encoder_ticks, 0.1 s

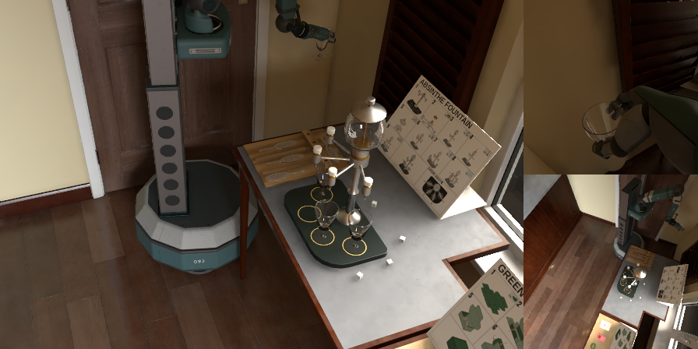R joints -19 49 129 -57 63, 546 206 166, 34 69 -64, 89 -45 0, 54, tips 15 10 124, 24 81 125, 6 78 125. Torso joints 706. Base. Camera 17 -1964 1415, 10 73 -67, 99 -11 4
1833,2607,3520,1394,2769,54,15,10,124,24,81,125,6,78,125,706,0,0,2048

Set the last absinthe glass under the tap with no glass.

1868,2598,3534,1389,2769,39,16,25,123,23,73,125,6,72,124,706,1,0,2049
